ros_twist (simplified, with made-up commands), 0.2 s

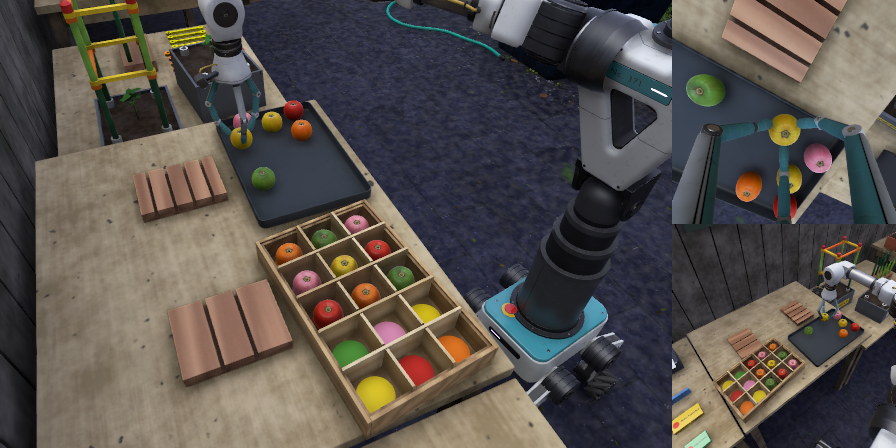R 595 -585 60, 0 0 -100, -18 -98 0, 41, tips 0 -26 199, 24 14 199, -23 14 199. Base. Camera 927 349 736, -38 -59 -71, -84 54 1

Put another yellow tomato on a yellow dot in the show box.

twist: {linear: {x: -0.012, y: 0.126, z: 0.133}, angular: {x: 0.00, y: 0.00, z: 0.00}}
gripper: {position: 0.026}
thumb: {thumb_x: 0.000, thumb_y: 0.000, thumb_z: 0.000}
index: {index_x: 0.000, index_y: 0.000, index_z: 0.000}
middle: {middle_x: 0.000, middle_y: 0.000, middle_z: 0.000}
cmd_vel: {linear: {x: 0.000, y: 0.000}, angular: {z: 0.00}}
